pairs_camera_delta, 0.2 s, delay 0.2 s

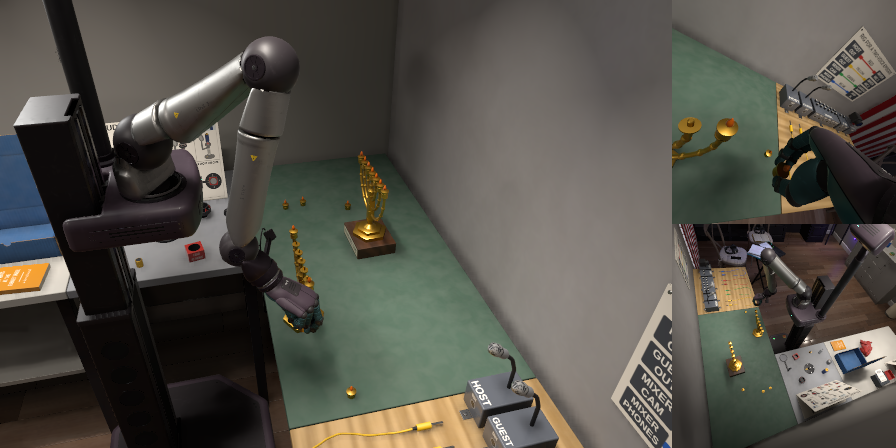R -73 219 1137, 2 82 57, 98 10 -17, 11, tips 15 34 124, 23 61 126, 6 59 125, -10 43 56, -22 42 51. Base. Camera 1024, 0 -82 -58

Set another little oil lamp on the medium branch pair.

position x=+3 y=-86 z=+9 rotation rx=-0.2 ry=-2.8 rz=-3.0 grip=-11 thumb thumb_x=+1 thumb_y=+15 thumb_z=-5 index index_x=-1 index_y=-8 index_z=-3 middle middle_x=-1 middle_y=-6 middle_z=-3 ring ring_x=+0 ring_y=+0 ring_z=+0 little little_x=+1 little_y=+0 little_z=-1
